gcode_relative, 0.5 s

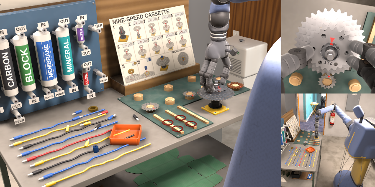R 580 -502 940, -1 0 -100, 13 99 0, 59, tips 0 -36 176, 15 46 179, -15 46 179. Camera -172 675 1521, 65 -64 -41, -72 -69 -5

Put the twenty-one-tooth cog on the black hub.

G91 G1 X0.0 Y0.5 Z-6.4 A0.0 B0.0 C0.0 S44.1
